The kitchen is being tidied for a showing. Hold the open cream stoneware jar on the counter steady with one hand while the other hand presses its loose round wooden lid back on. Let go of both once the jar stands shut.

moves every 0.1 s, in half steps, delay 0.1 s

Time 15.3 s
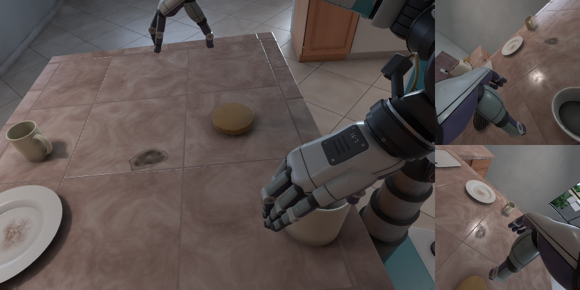C545 R476571398500600500400500495093t515490622i521603619m504605623r487605619l472601598e540557464 L525583304500600500600500505093t515510622i521397619m504395623r487394619l472398598e594576249

hold
Rt500498500i500502499
Rt500491498i500510495m500506497r500503499
Rt500482493i500519488m500512493r500507496l499506496
Rt501477486i500522484m500519487r500519487l498513490
Rt500481486i500516486m500519485r500521485l497519482
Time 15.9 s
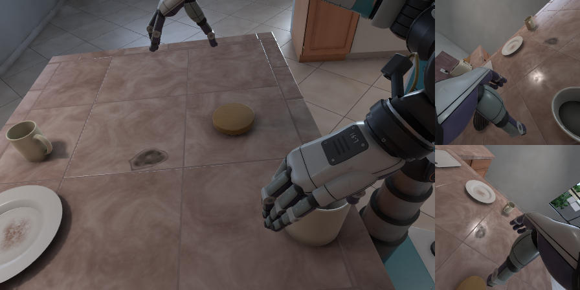C545 R476571398500600500400500495093t515478619i521617612m504613619r487610617l471604597e540557464 L525583304500600500600500505093t515510622i521397619m504395623r487394619l472398598e594576249

Rt499489489i500510489m500512489r500517486l497517482
Rt500496494m500509492r500507493
Rt500499497r500505494
hold
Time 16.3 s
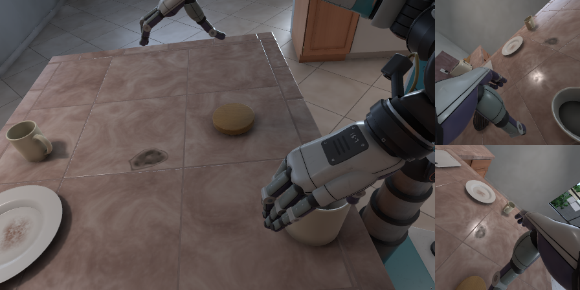C545 R476571398500600500400500495093t515463605i521630599m504630605r487629602l468623578e540557464 L525583304500600500600500505093t515510622i521397619m504395623r487394619l472398598e594576249

Lt500502500i500498499m500499500
Rm500501499 Lt500509498i500490495m500494497r500497499l500499500
Lt498518493i500480488m500485491r500491495l499494496
Lt500522487i500475482m500478485r500479487l499489492
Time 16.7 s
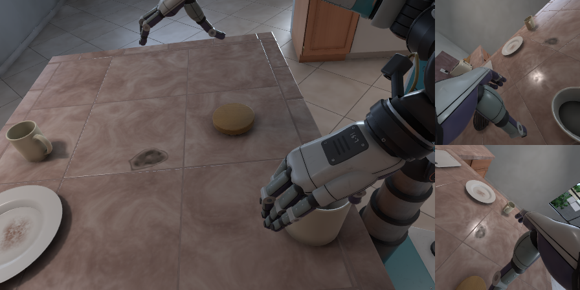C545 R476571398500600500400500495093t515463605i521630599m504632603r487632599l468624577e540557464 L525583304500600500600500505093t515515621i521391617m504392622r487393619l472398598e594576249

Lt502519485i500483485m500480484r500480485l498483485
Lt500510490i500492491m500489490r500485487l498484484
Lt500504495i500497496m500494493
Lt499502497i500499498m500497497r500495494
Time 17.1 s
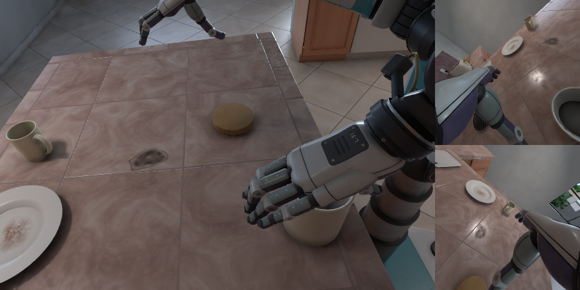C545 R476571398500600500400500495093t515463605i521630599m504632603r487632599l468624577e540557464 L525583304500600500600500505093t515536607i521371601m504371605r487372604l469380583e594576249

Lt500501498l499497496
R506508502 L503506500504500501500l499498497
R514520508500496500500 L508516499512500502500
R522536515500494500500 L517528498520500501500
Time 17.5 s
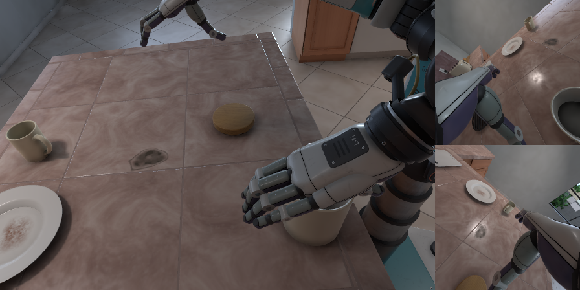C545 R477572398500600500400500494093t515464605i521630599m504632603r487632599l468624577e540558464 L525584304500600503600500505093t515537605i521370599m504368603r487368599l468376577e595576248

R529550521500492500500 L522538497530500501500
R535560523500492500500 L524544496534500502500
R537560521500492500500 L524546499536500503500
R534562522500492500500 L523548500536500503500
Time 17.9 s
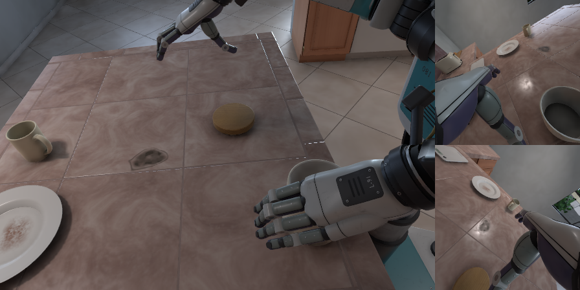C545 R483584403500600500401500489093t515464605i521630599m504632603r487632599l468624577e543564473 L530593305499597524600500505093t515537605i521370599m504368603r487368599l468376577e612576245

R534562522498490499500 L523548500534500502500
R532562520498490499500 L522548502534500502500
R531562522500492500500 L522548505536500503500
R529564521501492498500 L522550505536500503500
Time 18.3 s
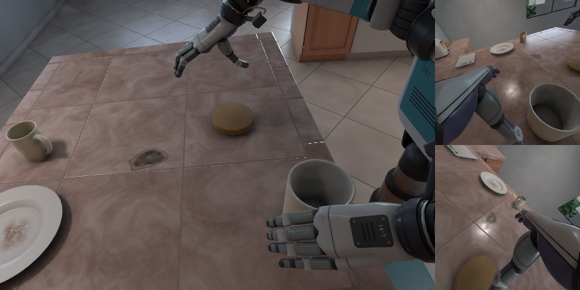C545 R490598407499600500402499482093t515464605i521630599m504632603r487632599l468624577e549572483 L534603306498587549600500505093t515537605i521370599m504368603r487368599l468376577e631572245

R531566519501490498500 L521550506536500503500
R529568518500490500500 L518548509534500502500
R526566518500492500500 L517548511534500502500
R523566516498492499500 L514548514534500502500
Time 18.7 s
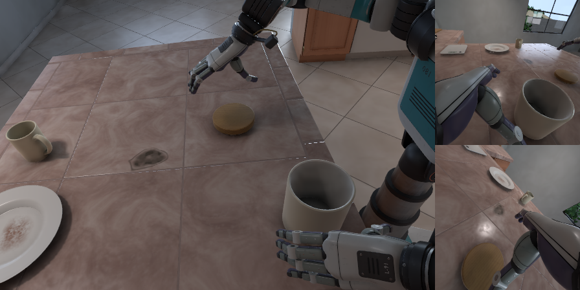C545 R497612411500600500403500475093t515464605i521630599m504632603r487632599l468624577e555579490 L539613309497571570600500504093t515537605i521370599m504368603r487368599l468376577e640569247

R522568515498492499500 L512548517534498502500
R518564512500492500500 L509544520532498502500
R512556507 L507536521527500501500
R508544503 L504528521517500501500
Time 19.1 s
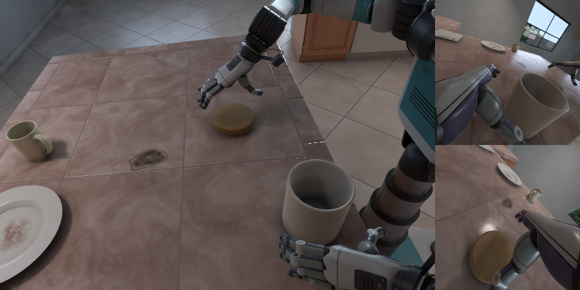C545 R501627414500600500405500469093t515464605i521630599m504632603r487632599l468624577e562585495 L541623313495552586600500506093t515537605i521370599m504368603r487368599l468376577e641575247

R504532501 L502522520510500500500
R502518501 L503514515e494516498
L502506507
hold
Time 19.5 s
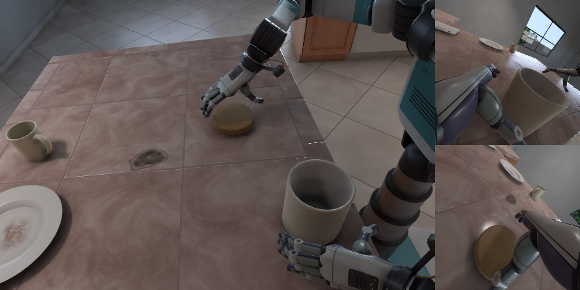C545 R502633414500600500405500469093t515464605i521630599m504632603r487632599l468624577e563588496 L541627317495546589600500505093t515537605i521370599m504368603r487368599l468376577e639580247

hold
hold
hold
R500520500 L499500530
R502538501 L498500557
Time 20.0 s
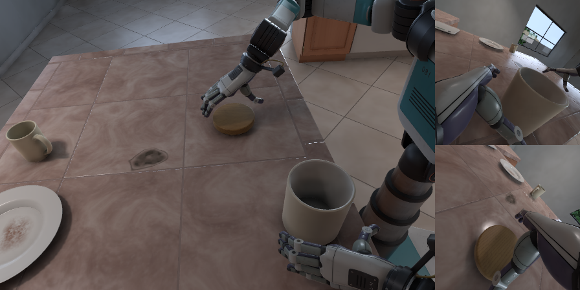C545 R501633414500600500405500469093t515464605i521630599m504632603r487632599l468624577e563589496 L541627317495546589600500506093t515537605i521370599m504368603r487368599l468376577e639580247

R500538503e503508500 L496500556
R499526502 L497500539
R501510498 L499500520
hold
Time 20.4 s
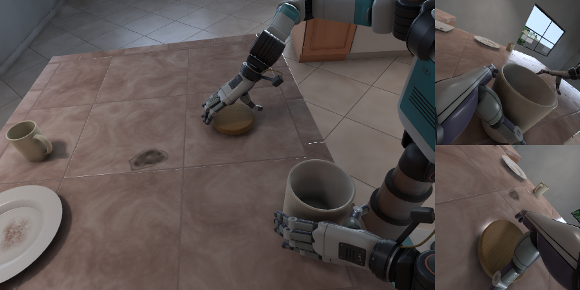C545 R501640415500600500405500469093t515464605i521630599m504632603r487632599l468624577e563590496 L541627328495546589600500505093t515537605i521370599m504368603r487368599l468376577e632579245

L502498501
Rt500501501i500498502m500498502r500499502l501499502 Lt500499501i500502502m500502502r500502502l501501502
R500500500t500505503i500495505m500494505r500495505l502496505 Lt500495503i500505505m500505505r500505505l502504506
R500500500t500508506i500492508m500491508r500492508l503493508 Lt500491506i500508508m500509508r500508508l502507508
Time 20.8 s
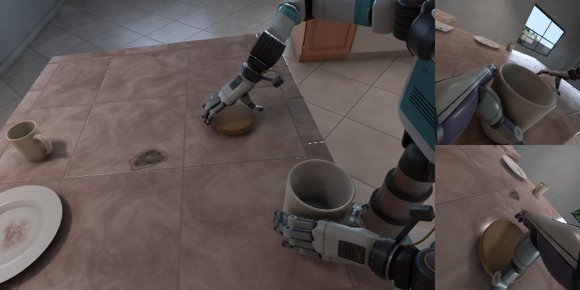C545 R502640414500600500405500469093t515464605i521629599m504632604r487632600l468623578e563591496 L541627328495546589600500505093t515537605i521371600m504369604r487369600l468377577e632579245

Rt500510509i500490509m500489509r500489509l503492510 Lt500491509i500510509m500511509r500510509l503508510
Rt500512509i500489509m500489509r500489509l502493508 Lt500488509i500511509m500511509r500511509l502509509
Rt501505505i500488508m500489508r500489508l501494507 Lt501496505i500512508m500511508r500512509l501507507
Rt501497498i500488508m500489508r500489508l501493507 Lt501503497i500512508m500511508r500512508l501508507
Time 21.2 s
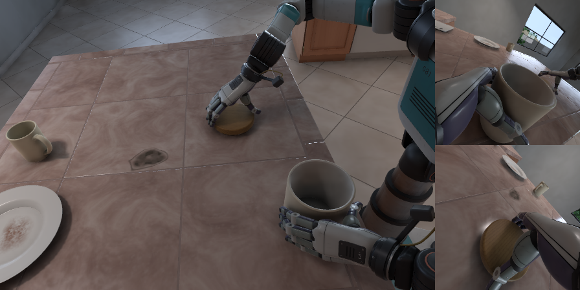C545 R502640414500600500405500469093t514473613i521618610m504619614r487619611l471614588e563591496 L541627328495546589600500505093t514527614i521382610m504381615r487380610l471386589e632579245

Rt501502500i500499500m500500499r500496503l500496504 Lt501505494i500511507m500512507r500512507l500509507
Rt500508503i500500499r500499500 Lt501503497i500502501m500508504r500507504l500508506
Rt499512506 Lt500491506i500502500m500498498r500502501l500504503
Rt499509505i500497502m500498501r500497501l500498502 Lt500483511i500504500
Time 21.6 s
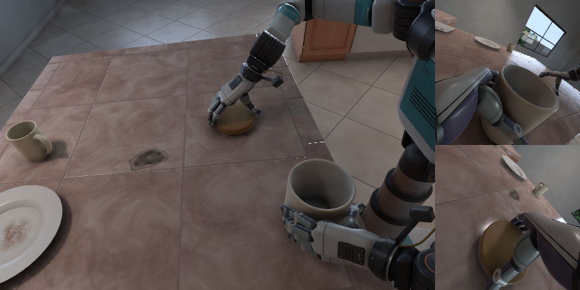C545 R502640414500600500405500469093t516473614i522616611m504617615r487615614l471609593e563591496 L540627328495546589600500506093t515532609i521387615m504391622r488393618l471396597e632579245

Rt499505502i499495503r501498501 Li500508502m500501499
Rt500505503i499493504m500496503 Lt500490503m500503500
Rt500508503i499492504m500496502r501497501l500498502 Lt500491503i500512505m500508503r500503502l500502502
Rt500509503i499491504m500496502r500496502 Lt500488502m500508503r500506502l500504502
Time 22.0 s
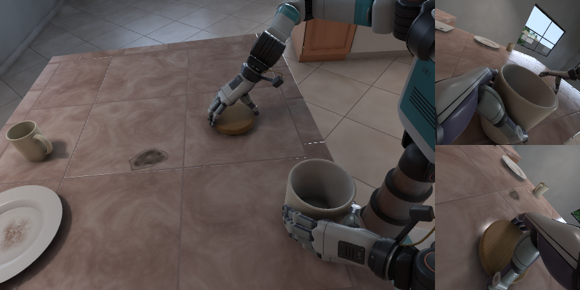C545 R501640414500600500405500469093t515477616i521615612m504616616r487615614l471607595e563591496 L540627328495546589600500506093t515519618i521389614m504390619r487392618l472396597e632579245

Rt500511504m500495502l500498501 Lt500487503i499513505l500504502
Rt500511504i499490504 Lm500506502
R502498501t499512504i499489504m500494502r501495502
R503486500t499513504
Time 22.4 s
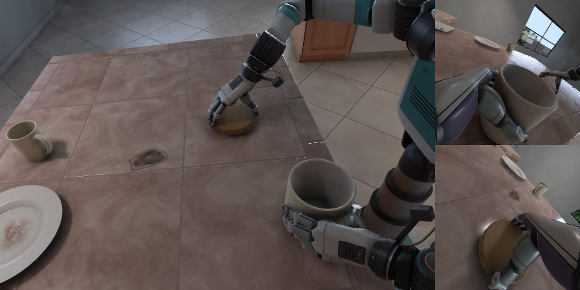C545 R501640414499600500405499469093t516479617i521615613m504615617r487614614l471605596e563591496 L540627328495546589600500506093t515518618i521389615m504391621r487395619l472400599e632579245

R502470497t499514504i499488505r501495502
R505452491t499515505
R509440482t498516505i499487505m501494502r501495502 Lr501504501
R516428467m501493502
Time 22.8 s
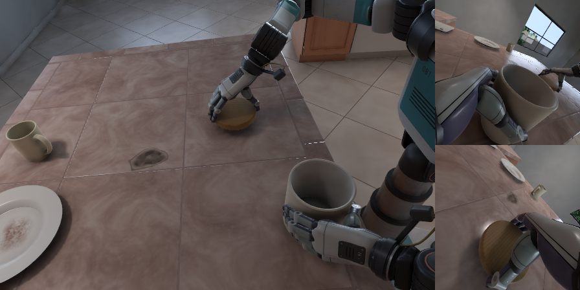C545 R502633413500600500405500469093t517480617i521614613m503615617r487614614l471605596e563589496 L540627328495546589600500506093t515518619i521389615m504390621r487395619l472401599e632579245

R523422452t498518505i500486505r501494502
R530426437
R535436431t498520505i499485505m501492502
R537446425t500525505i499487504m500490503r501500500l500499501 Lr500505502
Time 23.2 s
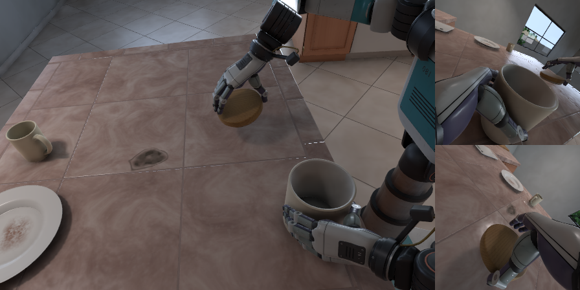C545 R508617401500600500405500469093t515490620i522605617m504611619r487610616l471605596e555583490 L540627328495546589600500506093t515518619i521389615m504390621r487395619l472401599e632579245

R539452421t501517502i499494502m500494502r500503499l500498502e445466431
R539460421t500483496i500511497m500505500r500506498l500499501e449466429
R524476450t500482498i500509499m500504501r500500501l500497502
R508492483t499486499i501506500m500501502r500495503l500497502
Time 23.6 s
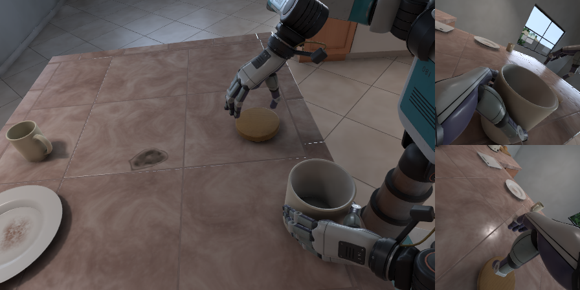C545 R516608385500600500405500469092t515498622i521603618m504607620r488613615l471603597e543576476 L540627328495546589600500505093t515518619i521389615m504390621r487395619l472401599e632579245

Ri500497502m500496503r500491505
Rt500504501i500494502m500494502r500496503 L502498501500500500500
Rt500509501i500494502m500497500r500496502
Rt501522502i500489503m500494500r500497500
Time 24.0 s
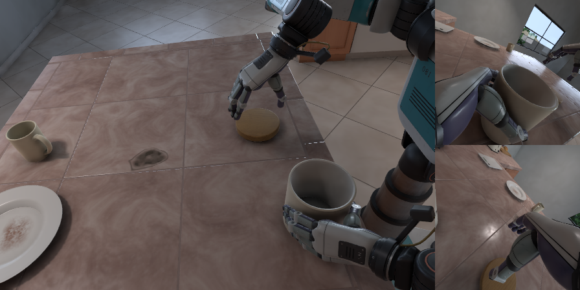C545 R516607384500600500405500469093t515491622i521602619m504604623r488606619l471600599e542576474 L540627328495546589600501506093t515518619i521389615m504391621r487395619l472401599e632579245

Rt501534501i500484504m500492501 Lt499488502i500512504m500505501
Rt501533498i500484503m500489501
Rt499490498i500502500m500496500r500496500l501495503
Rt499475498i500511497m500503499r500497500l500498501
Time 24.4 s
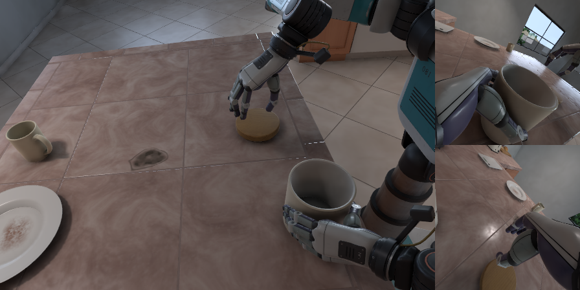C545 R516607384500600500405500469051t516525623i521586623m504595624r488603619l471600599e542576474 L541627328495546589600500505093t515517619i521389615m504390621r487395619l472401599e632579245

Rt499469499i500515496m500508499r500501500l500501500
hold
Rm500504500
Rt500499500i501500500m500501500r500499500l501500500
